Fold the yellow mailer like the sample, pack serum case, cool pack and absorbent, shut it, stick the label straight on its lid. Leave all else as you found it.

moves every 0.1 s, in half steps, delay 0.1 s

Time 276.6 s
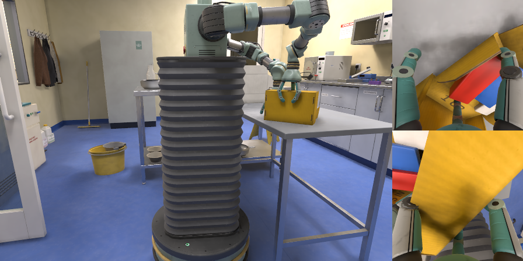C514 R616539554495600495443493418046t500463647i523516647m477516647e607450494 L614562593500600500569500572142t500586644i569460647m431459646e584472649

Lt500488504i490506504m508507504
Li488507504m510508504
Lt500482507i485509503m516512504
Lm515514504
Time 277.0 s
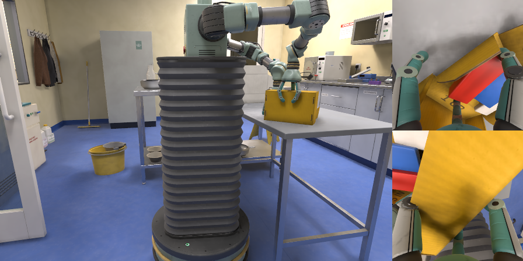C514 R616539554495600495443493418046t500463647i523516647m477516647e607450494 L614562593500600500569500572139t500584645i559466650m432458647e584472649

Lt501485506m514515504
Lt501485505i497502500m511517504
hold
Lt501484505m510518504
hold
Lt501484505m510520504
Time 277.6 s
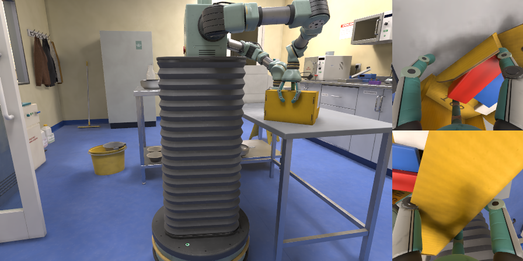C514 R616539554495600495443493418046t500463647i523516647m477516647e607450494 L614562594501600501569499572131t500584646i550471651m434457646e584472649

Lt501484505
Lt502484505
Lt502484505m511519504
Lt502484505
Lt502484505m511519504
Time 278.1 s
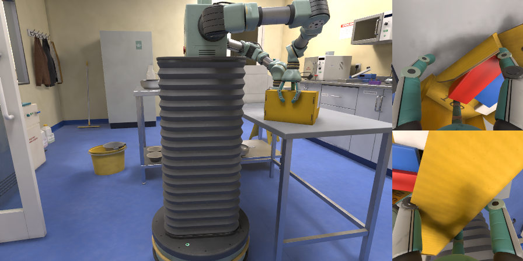C514 R616539554495600495443493418046t500463647i523516647m477516647e607450494 L614562594501600501570499572132t500584646i550471651m432458646e584472649

Lt502484505
Lt502484505
Lt502484505
Lt502484505
Lt502484505
Lt502484505
L496492499t502485505i501499500m511517505
L496480499t502486504i502498499m510516504
L498468498t502487504i503498499
